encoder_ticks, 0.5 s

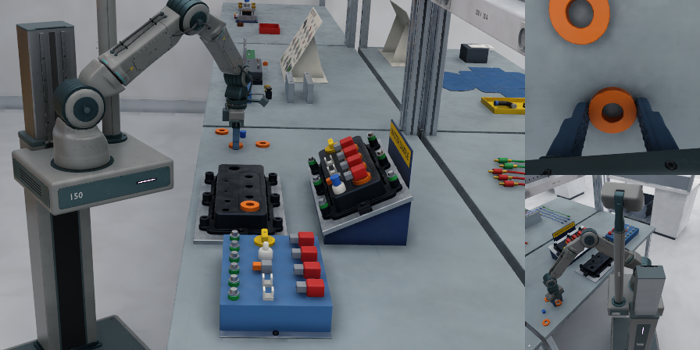R joints -84 51 23 90 -25 45 62, -35 562 13, 0 0 -100, 83 -56 0, 46. Torso joints 556. Base. Camera 1840 -726 780, -75 56 -36, 59 81 3
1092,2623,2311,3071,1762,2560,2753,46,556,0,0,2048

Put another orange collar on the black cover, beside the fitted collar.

1103,2589,2323,3077,1775,2588,2742,40,556,0,0,2048
